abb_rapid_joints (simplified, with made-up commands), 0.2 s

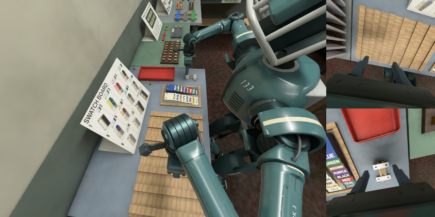R joints 98 95 -107 127 -97 84 -147, 304 -397 868, 0 -1 -100, -1 -100 1, 66. L joints 94 72 -69 126 -73 109 57, 329 290 1031, -1 0 -100, -1 -100 0, 66. Torso joints 344. Base. Camera 331 442 1515, 12 -60 -79, -99 -12 -5
T_ROB_R: MoveAbsJ [98.3,95.0,-107.0,127.5,-96.7,83.8,-146.6], v10, fine, tool0;
T_ROB_R: g_MoveTo 66.3;
T_ROB_L: MoveAbsJ [94.3,71.8,-68.8,126.4,-72.9,109.4,57.3], v10, fine, tool0;
T_ROB_L: g_MoveTo 66.1;
Set_torso [344.2];
Set_base [0.0,0.0,0.0];

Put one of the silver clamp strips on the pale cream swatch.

T_ROB_R: MoveAbsJ [95.6,94.6,-109.0,126.9,-99.4,79.9,-146.3], v150, fine, tool0;
Set_base [0.0,-0.1,0.0];
